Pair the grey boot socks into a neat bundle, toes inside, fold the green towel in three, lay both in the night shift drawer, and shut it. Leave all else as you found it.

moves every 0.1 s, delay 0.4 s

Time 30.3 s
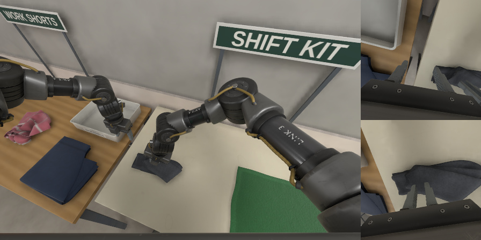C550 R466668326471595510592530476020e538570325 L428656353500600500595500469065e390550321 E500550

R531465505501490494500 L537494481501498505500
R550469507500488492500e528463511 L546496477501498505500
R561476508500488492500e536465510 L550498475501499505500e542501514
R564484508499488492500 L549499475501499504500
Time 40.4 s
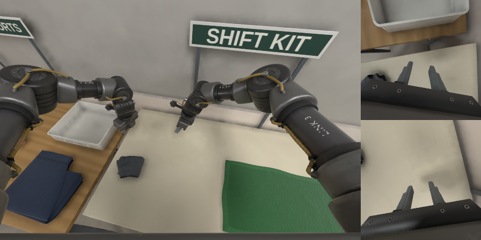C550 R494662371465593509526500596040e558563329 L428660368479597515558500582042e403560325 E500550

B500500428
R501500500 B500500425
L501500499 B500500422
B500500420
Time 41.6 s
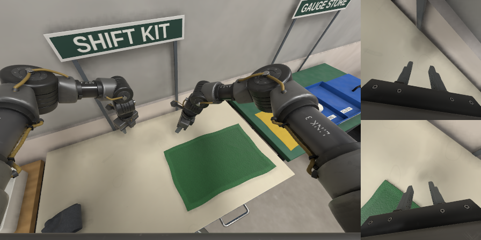C550 R494662371465593509526500596040e558562329 L428660368479597515558500582042e403560325 E500550

B500500421
B500500425
B500500428
B500500431
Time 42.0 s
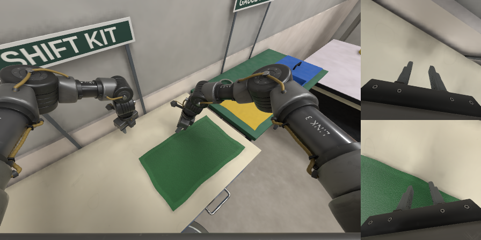C550 R494662371465593509526500596040e558562329 L428660368479597515558500582042e403560325 E500550

B500500434
B500500439
L500500499 B500500444
R499500499 L499500499 B500500449
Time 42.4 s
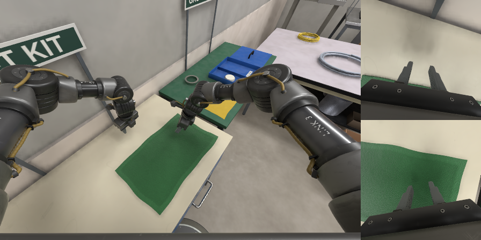C550 R494662371465593509526500596040e558562329 L428659368479597515558500582042e403560325 E500550

B500500454
B500500461
R499499500 B500500467
L499500499 B500500473
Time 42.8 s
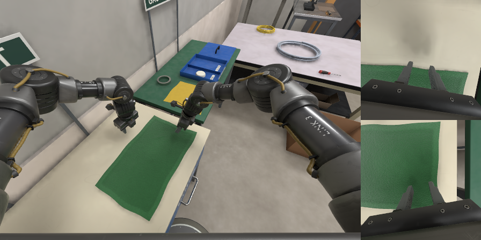C550 R494662371465593509526500596040e558562329 L428659368479597515558500582042e402560325 E500550

B500500479
R499500500 B500500485
R498500500 L498500500 B500500492
hold
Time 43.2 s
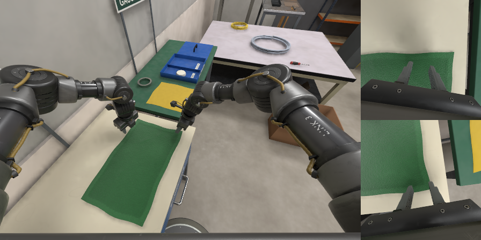C550 R494662371465593509526500596040e558562329 L428660368479597515558500582042e402560325 E500550

hold
hold
hold
hold
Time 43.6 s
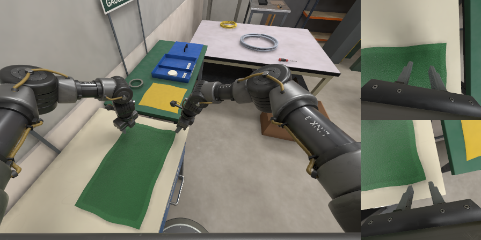C550 R493662371465593509526500596040e557562329 L427660368479597515558500582042e402560325 E500550

R495508503500500498500 L500507514502500503500
R489515506499500497500 L498515529503500505500
R485521508499500496500 L498520540504500506500
R486521509499500497500 L498520544504500505500
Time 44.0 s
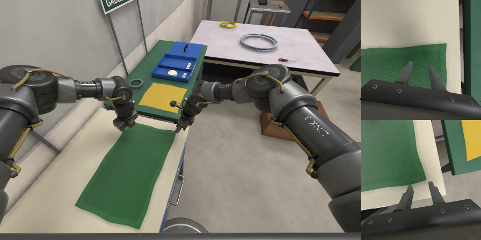C550 R493662371465593509526500596040e558563329 L427660368479597515558500582042e402560325 E500550

R488520506 L499522539
R492518504e478524490 L500522532502501502500
R496515502e485521491 L501520521
R497512500500500499491 L501517512501500501491
